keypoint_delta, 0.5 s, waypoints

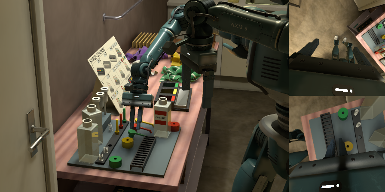R -32 772 1554, -10 86 -49, -98 1 21, 13. L 129 446 1077, 0 100 0, -33 0 95, 110. Base. Camera 884, 0 39 92, 100 0 0

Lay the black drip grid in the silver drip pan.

R509552448496491485496490486 L500500500 B500500500
